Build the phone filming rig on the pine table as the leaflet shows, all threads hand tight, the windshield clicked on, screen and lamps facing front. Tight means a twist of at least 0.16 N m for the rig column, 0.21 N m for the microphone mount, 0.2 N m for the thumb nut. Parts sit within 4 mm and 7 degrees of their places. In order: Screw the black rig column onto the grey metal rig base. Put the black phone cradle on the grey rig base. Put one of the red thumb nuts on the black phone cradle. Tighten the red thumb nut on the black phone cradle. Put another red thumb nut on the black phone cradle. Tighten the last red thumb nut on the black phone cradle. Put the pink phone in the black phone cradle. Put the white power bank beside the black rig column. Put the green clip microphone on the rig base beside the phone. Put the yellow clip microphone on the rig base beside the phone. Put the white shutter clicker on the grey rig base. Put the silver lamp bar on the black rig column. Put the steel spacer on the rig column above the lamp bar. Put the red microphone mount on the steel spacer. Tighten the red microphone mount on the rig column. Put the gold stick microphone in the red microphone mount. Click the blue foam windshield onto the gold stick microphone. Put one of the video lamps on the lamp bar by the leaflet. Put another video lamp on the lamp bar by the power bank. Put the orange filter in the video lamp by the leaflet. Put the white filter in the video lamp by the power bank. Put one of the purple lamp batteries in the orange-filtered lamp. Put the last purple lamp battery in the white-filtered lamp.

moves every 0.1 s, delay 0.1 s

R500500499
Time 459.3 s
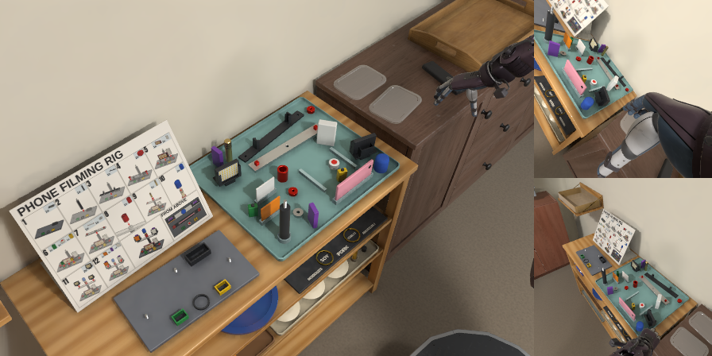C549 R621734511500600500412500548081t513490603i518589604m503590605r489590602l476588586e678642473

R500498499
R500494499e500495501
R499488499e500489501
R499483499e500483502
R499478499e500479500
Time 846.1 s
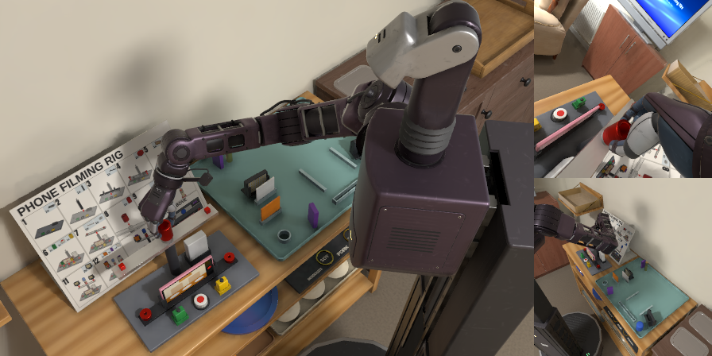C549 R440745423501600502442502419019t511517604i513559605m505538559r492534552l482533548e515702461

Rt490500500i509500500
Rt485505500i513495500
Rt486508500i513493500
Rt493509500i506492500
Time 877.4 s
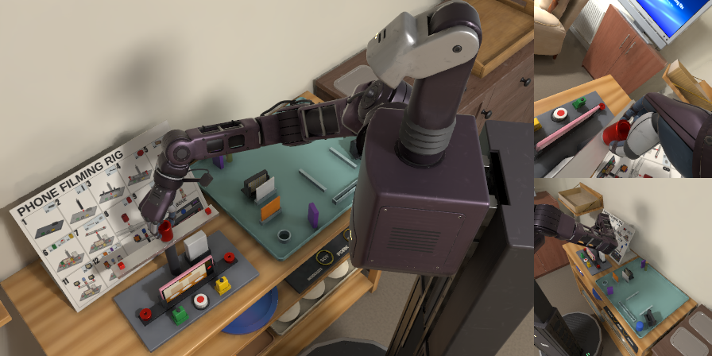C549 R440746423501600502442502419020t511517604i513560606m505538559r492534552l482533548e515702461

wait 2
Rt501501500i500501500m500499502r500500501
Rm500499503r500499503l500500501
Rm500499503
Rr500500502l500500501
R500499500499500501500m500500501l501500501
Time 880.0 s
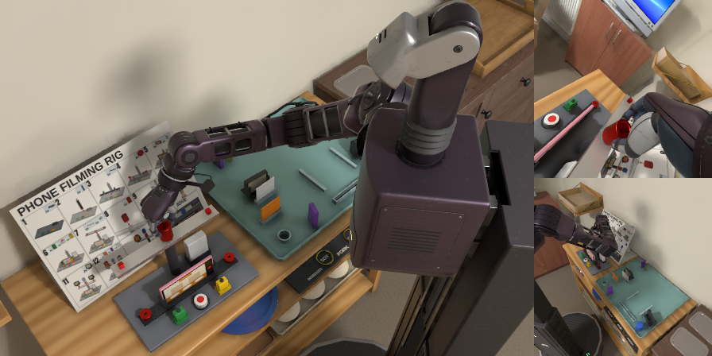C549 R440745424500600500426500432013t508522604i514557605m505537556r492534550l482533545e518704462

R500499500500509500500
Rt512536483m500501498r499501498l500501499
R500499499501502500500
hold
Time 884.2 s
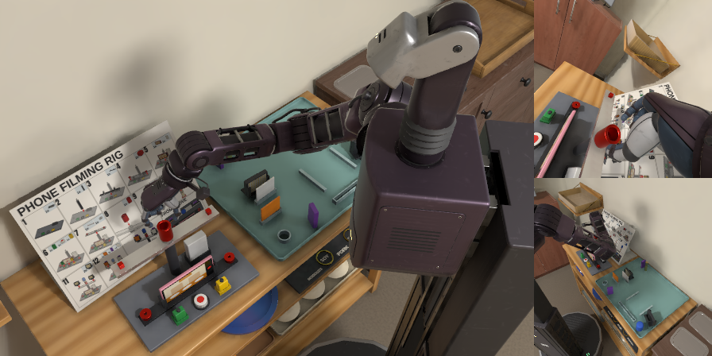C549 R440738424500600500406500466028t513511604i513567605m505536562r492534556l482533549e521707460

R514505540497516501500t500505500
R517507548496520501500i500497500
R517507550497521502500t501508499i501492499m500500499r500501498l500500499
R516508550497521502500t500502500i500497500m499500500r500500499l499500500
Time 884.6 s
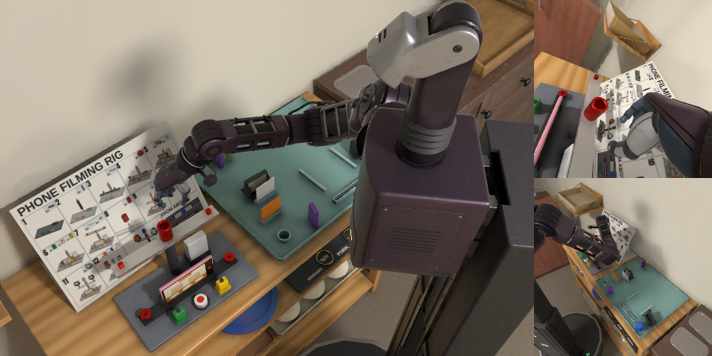C549 R445740440499600496401498488020t513516604i513561605m505536562r492533556l482533550e530707465

R516507550497521502500t500499500i500502500r500500501l500500501
R516507551496521501500m500500501r500500501l500500501
R517507551496521501500
R517508551497521501500
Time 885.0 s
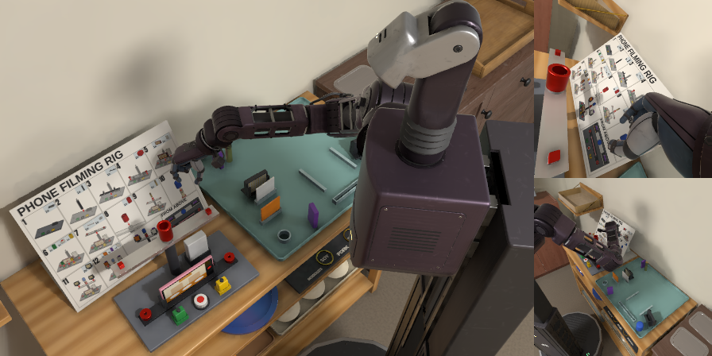C549 R451743460494599491402496517019t513517604i513561605m505536562r492534556l482533550e541706471

R517508550497521502500
R516508550497521502500
R516507550497520501500
R516508550497520501500
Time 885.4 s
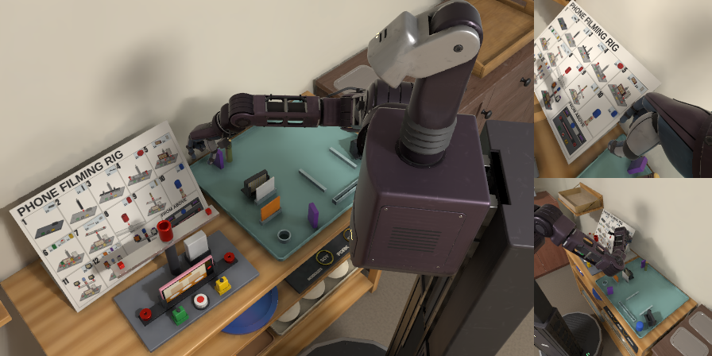C549 R457746480489599489410495544020t513517604i513562605m505536563r492534556l482533550e550704473

R516509550497521501500
R516511549497521502500
R516513548497521501500
R516516547497521501500
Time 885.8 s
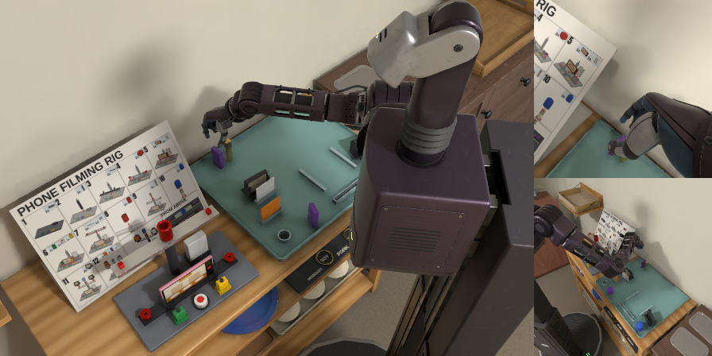C549 R463750501484598487426497568020t513517604i513562605m505536563r492534556l482533550e553704473

R514521544497521501500
R512528539497521502500
R509530528497517501500
R505529514498511501500
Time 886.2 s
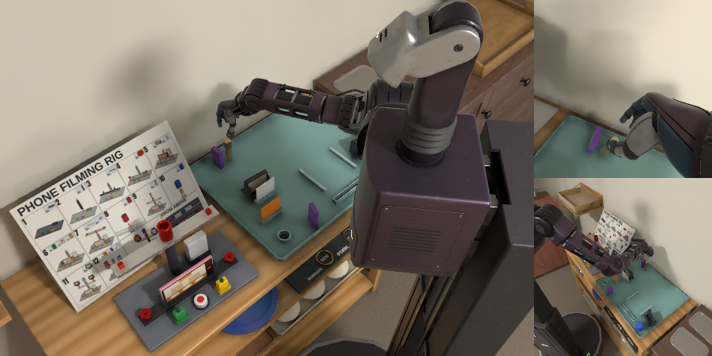C549 R468758516479597487445499584020t513517604i513562605m505536563r492534556l482533550e550705472

R501520503500505500500
R500510498
R500502498
hold
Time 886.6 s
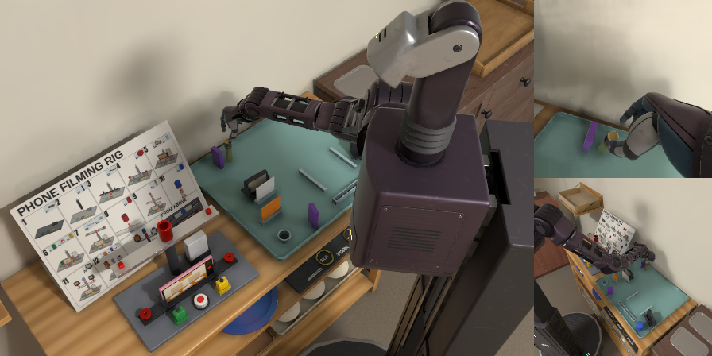C549 R470766520477597488454501589020t513517604i513562605m505536563r492534556l482533550e546708469

hold
hold
hold
R499499499
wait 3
R500504499
R500509499500500501500
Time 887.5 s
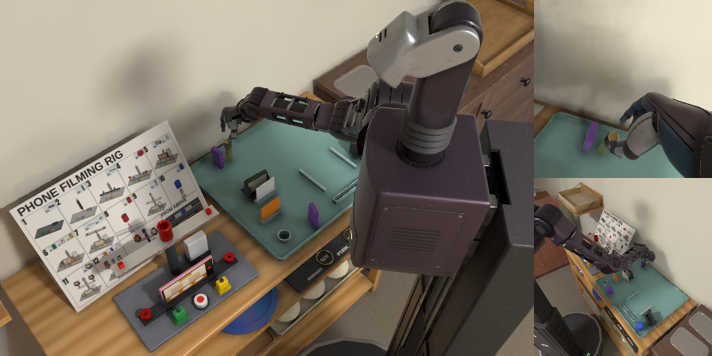C549 R469766520478597488454501589020t513517604i513562605m505536563r492534556l482533550e545708469

R500513498
R500513499
R500513499
R500512499
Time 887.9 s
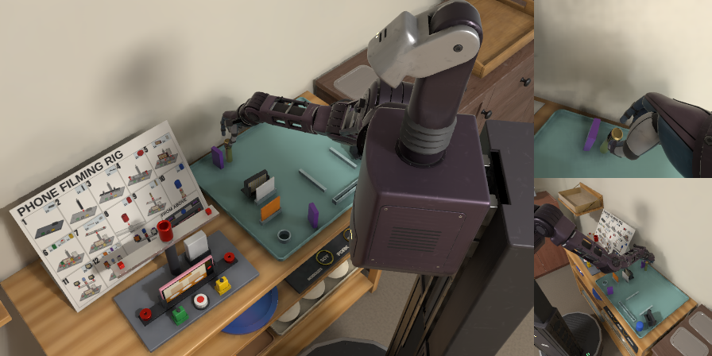C549 R469771520477596488454500589020t513517604i513562605m505536563r492534556l482533550e543708468

R500510498
R501507499
hold
hold
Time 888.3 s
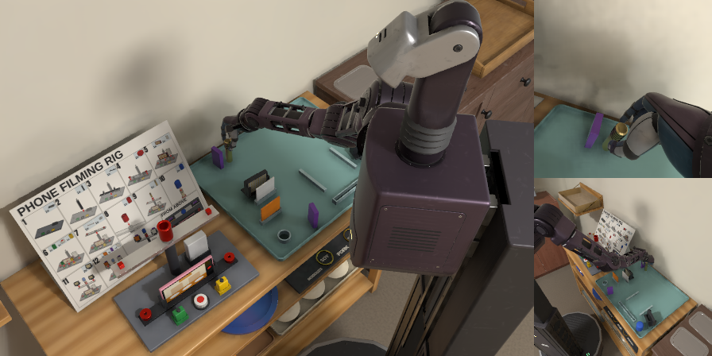C549 R469775520477596488454500589020t513517604i513562605m505536563r492534556l482533550e541709467

hold
Rt500504500i500496500
hold
Rt500504500i500496500
Rt500503500i500496500
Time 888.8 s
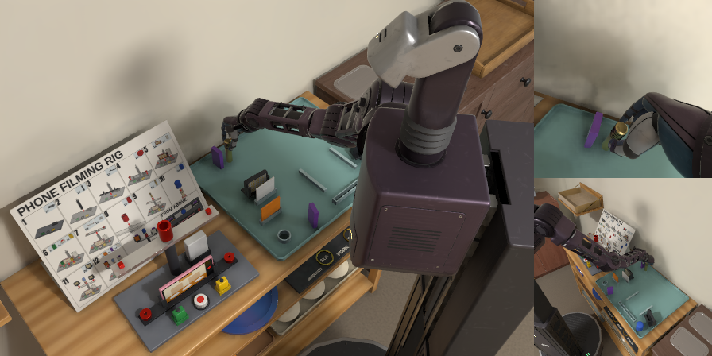C549 R469775520477596488454500589016t513519604i513559605m505536563r492534556l482533550e541709467

Rt500503500i500496500
Ri500496500
Rt500503500i500496500
Rt500503500i500496500
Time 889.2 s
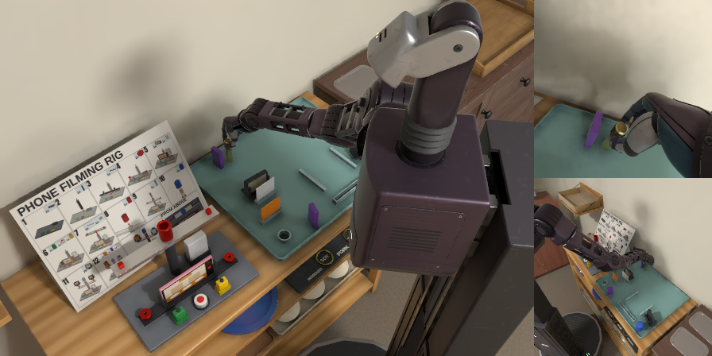C549 R469775520477596488454500589010t513523604i513555605m505536563r492534556l482533550e541709467

Rt500503500i500498500
Rt500504499i501495498m500500499r500500499l500500499
Rt501511497i502488496m500500497r500500497l500500498
Rt501517494i502483493l501500498
Ri502484494m500500497l501500498
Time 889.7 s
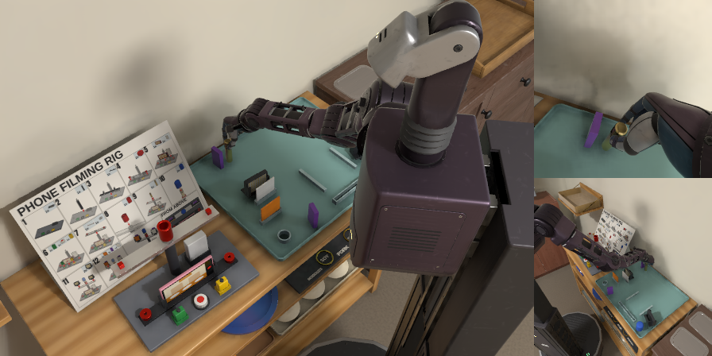C549 R469775520477596488454500589008t513524604i514553605m505537561r492534555l482533549e541709467

Rm500500497r500500498l501501498
Rr500500498
Ri503484494m500500497r500500498l500500498
Rr500500498l500500498
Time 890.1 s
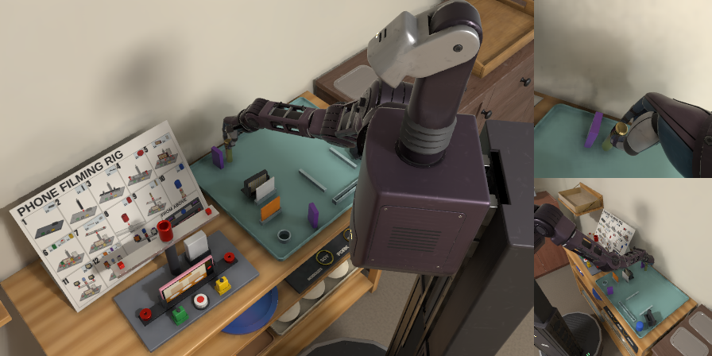C549 R469775520477596488454500589007t513525604i513552605m505537558r492534552l483534547e541709467

hold
Rm500500498r500500498l500500498
hold
hold
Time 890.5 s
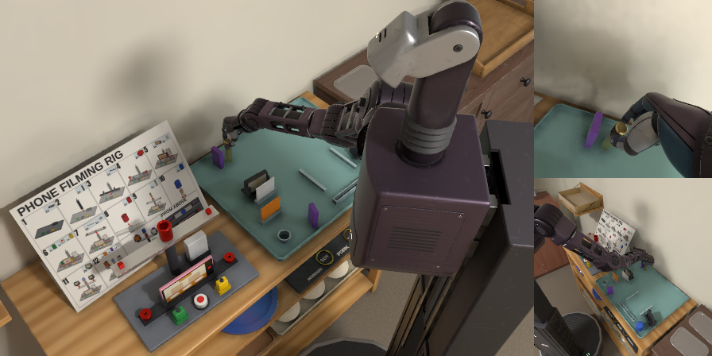C549 R469775520477596488454500589007t513525604i514552605m506537555r492534549l482534544e541709467

Rt502516495m500501498r500501499l500501499
R501495499
R501487499
R504481493501498500500
R510478481500494500500r499501499l500501499
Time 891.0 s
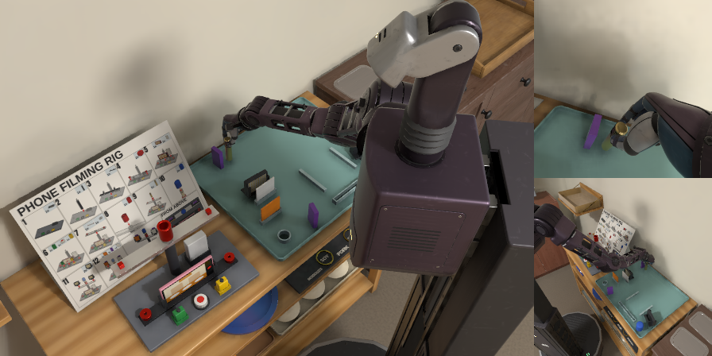C549 R469772520477596488454500589007t513525604i514552605m506538553r492535548l482534543e542709467

R515483467500489500500
R517492455500485500500
R508500450500484500500
R491504450499484500500
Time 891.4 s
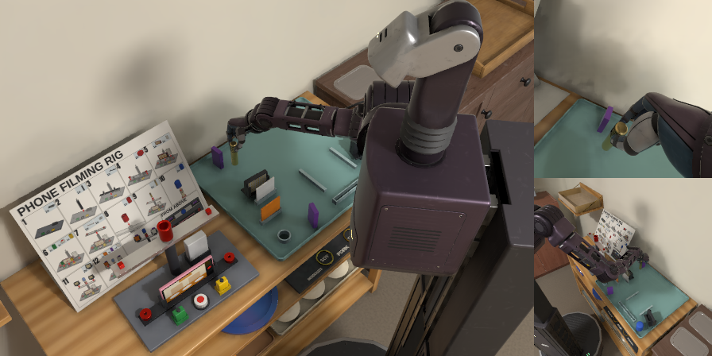C549 R475767507479597485441499581007t513525604i514552605m506538553r491535547l482535542e556709467

R474505455499484500500
R464505462499485500500
R465503472500487500500
R471501481500490500500
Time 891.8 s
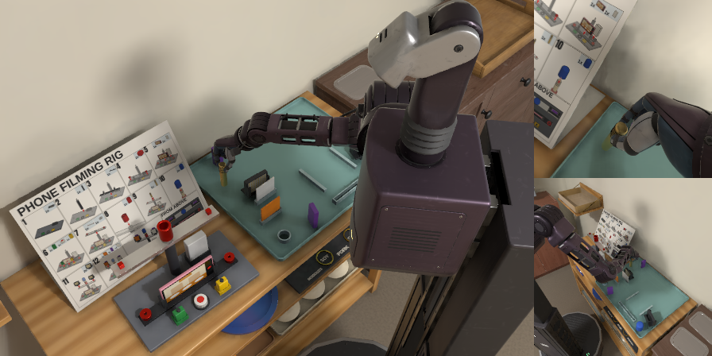C549 R465769491483597481426500567007t513525604i514552605m506538553r491535547l482535542e555712465

R482500489500494500500
R492500494
hold
hold
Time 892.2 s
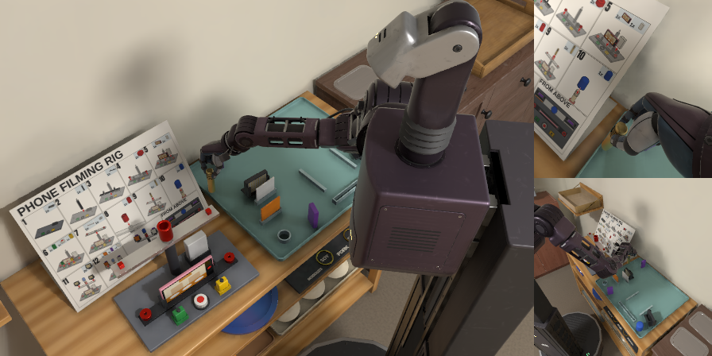C549 R459770487484597480421500561007t513525604i514552605m506538553r491535547l482535542e548712464

hold
R500499499
R500495499e500492503
R500487499t503517495r500501500e500485503
R500479499e500478503
R500473499e501476502
